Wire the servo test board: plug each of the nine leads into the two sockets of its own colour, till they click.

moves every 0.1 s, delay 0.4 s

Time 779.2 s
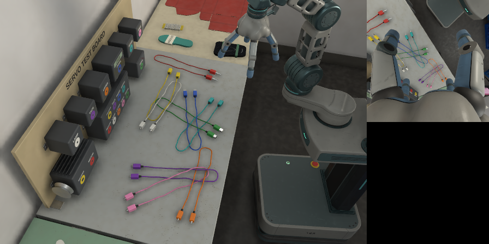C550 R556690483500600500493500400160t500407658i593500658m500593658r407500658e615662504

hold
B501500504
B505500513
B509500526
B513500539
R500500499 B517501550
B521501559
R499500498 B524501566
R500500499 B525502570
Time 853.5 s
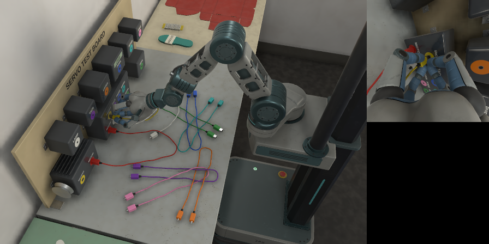C550 R438750470417554513487458590014t500476655i510500651m500509651r485500652e532656454

Rr538498468
R496499502t500532479r538498468
R501500501r538498468
R503500500501500502500r538498468
R503500499501498504500r537498468
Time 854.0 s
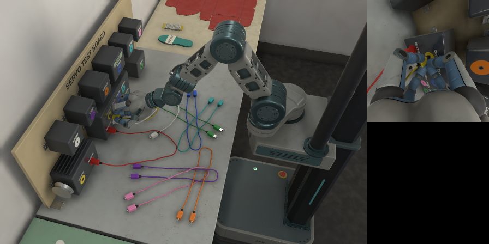C550 R438750470417554513487459590012t500477655i509500650m500508650r485500652e532656455

R502500498501498504500t500528483i473500477m500473477r532498475
Rt500523487i479500484m500479484r526498482
R499500499t500518491i486500490m500486490r519497488
R498500500t500514494i491500495m500491495r513497493
R497500501i490500494r513497492
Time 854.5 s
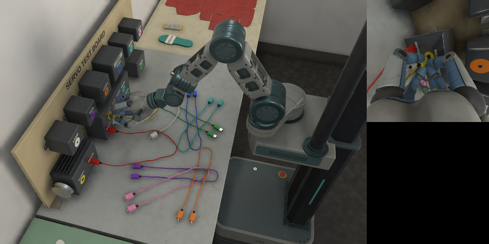C550 R439750470415552512487457590012t500477655i509500650m500508650r485500652e532656455

R497500502r514497493
R495499502t501517491i487500491m500487491r516497490
R493499502t501521489i482500487m500482487r522497486
R493499503t501524486i478500483m500478483r526497482
Rt501527484i474500479m500474479r530497478
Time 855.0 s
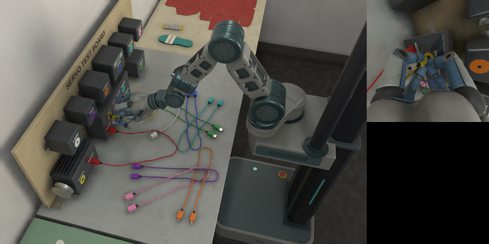C550 R438750470414550512487457589014t500476655i510500651m500509651r485500653e531656455

R493500503t501530481i470500474m500471474r534497473
Rt501533478i467500470m500468470r538498468
Rr537498468
R494499503r537497468
R498500502r537497468
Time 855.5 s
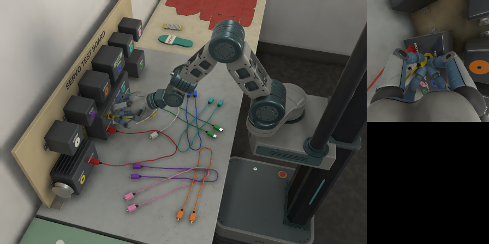C550 R438750470415551512487457589012t500477655i509500650m500508650r485500652e531656455

R502500501r537497468
R503501500500503500500r537497468
R503500500499506499500t501531480i469500472m500470473r536497471
R502500499t501526484i475500479m500475479r530497478
R500499500500502500500t501522488i481500486m500482486r523497485
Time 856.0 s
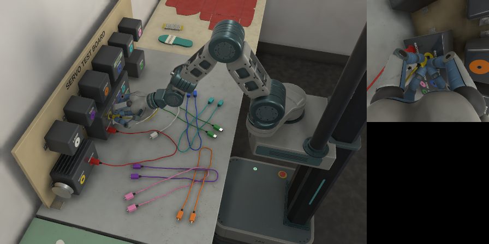C550 R438750470415551512487457589011t500477655i509500650m500507650r485500652e531656456

R498500501t501517492i487500492m500488492r516496491
R497500500t501515493i491500494m500491494r513496493
R497500500t501515493i490500494r513496493
R496499502t501515493r513496493
R495499502t501519491i484500490m500485490r519496489
